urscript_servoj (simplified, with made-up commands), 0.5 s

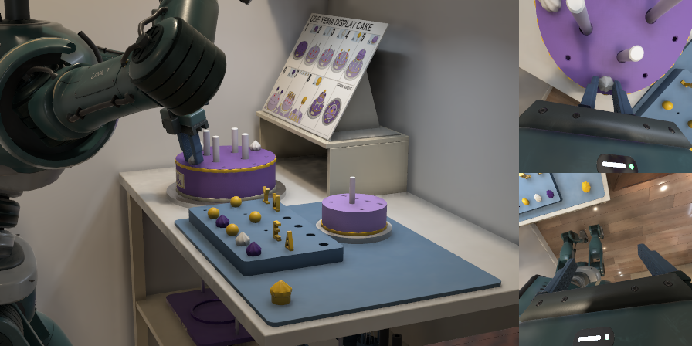R joints 128 69 -75 131 -43 115 -105, 231 -260 375, 0 0 -100, 0 -100 0, 110. L joints 85 81 -94 113 73 -74 58, 431 411 109, 24 11 -97, 39 -92 0, 26. Torso joints 406. Base. Camera -88 -1372 557, 35 90 -26, 93 -36 -1
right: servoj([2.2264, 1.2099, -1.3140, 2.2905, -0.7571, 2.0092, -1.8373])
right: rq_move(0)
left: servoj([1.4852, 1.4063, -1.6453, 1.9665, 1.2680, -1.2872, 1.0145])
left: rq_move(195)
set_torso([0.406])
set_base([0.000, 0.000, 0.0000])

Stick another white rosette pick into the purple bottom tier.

left: servoj([1.4843, 1.4032, -1.6456, 1.9649, 1.2679, -1.2915, 1.0152])
left: rq_move(160)
set_base([0.000, 0.000, -0.0001])
